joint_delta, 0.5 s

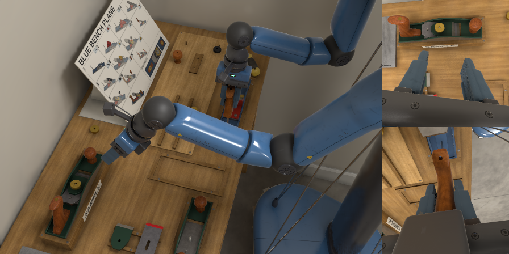R joints -12 -5 120 14 -108 120, 394 -96 168, 6 25 -97, -98 22 0, 28. L joints -5 25 90 0 -80 159, 695 162 253, 57 -5 -82, -38 -90 -21, 50. Torso joints 845. Base. Camera 455 839 1269, 4 -60 -80, -100 -6 0

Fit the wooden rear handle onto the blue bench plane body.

R498498483498515498493 B500500500
